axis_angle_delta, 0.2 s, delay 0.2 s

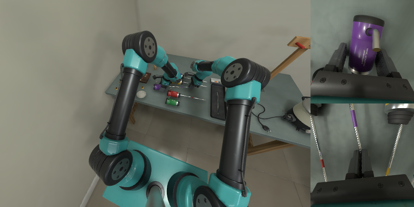R 722 -41 841, -11 28 -95, 95 32 -1, 4. L 649 198 827, -11 33 -94, 95 32 0, 63. Camera 37 25 1490, 53 20 -82, 35 -94 0

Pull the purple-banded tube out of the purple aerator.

right position: -0.4 -0.8 4.0; rotation: 0.00 0.03 -1.00 0.5; gripper: 0.0
left position: 0.4 -0.9 4.4; rotation: -0.57 -0.26 -0.78 0.1
